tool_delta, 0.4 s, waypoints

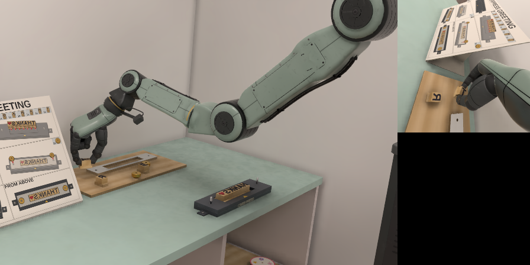R -286 508 1508, -11 96 24, -91 0 -42, 9, tips 20 37 149, 21 77 150, 8 53 81, -13 49 72. Base. Camera 585, 2 26 97, 100 -8 0

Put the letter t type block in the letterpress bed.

R525435488505500517491t502520494i503480494m500500496r500502496 B500500500
